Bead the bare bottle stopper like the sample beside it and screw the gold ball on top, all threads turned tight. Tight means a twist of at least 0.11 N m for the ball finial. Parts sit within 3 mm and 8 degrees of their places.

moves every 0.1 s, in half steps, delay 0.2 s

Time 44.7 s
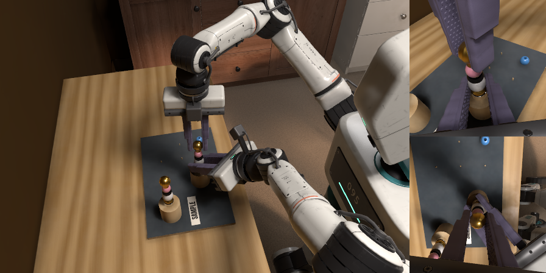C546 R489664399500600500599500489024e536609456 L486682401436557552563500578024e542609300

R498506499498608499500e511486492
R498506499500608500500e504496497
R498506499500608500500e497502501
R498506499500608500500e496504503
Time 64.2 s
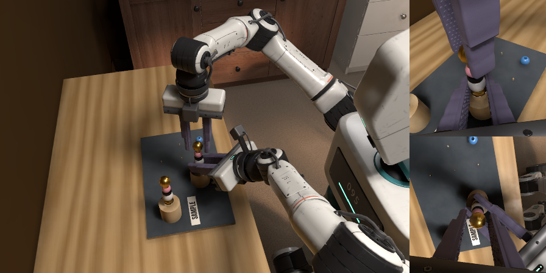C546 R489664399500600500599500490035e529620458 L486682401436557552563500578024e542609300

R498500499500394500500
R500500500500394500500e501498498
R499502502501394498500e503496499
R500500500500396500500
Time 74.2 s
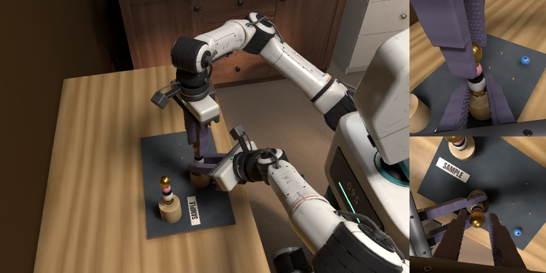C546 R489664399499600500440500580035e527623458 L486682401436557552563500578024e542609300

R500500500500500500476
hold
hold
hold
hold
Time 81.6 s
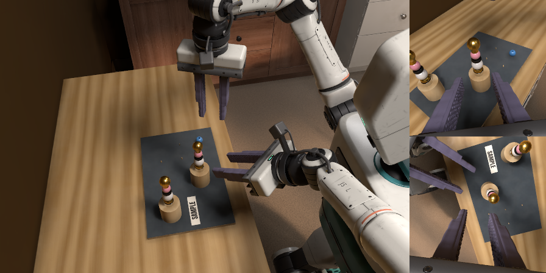C546 R499638400499600500403499525035e548597451 L504666387436557552563500578046e558596285

hold
hold
hold
hold
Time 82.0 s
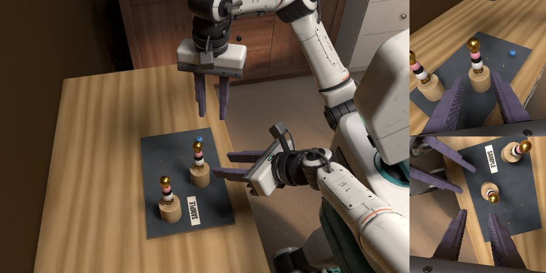C546 R499638400499600500403499525035e548597451 L504666387436557552563500578046e558596285

done
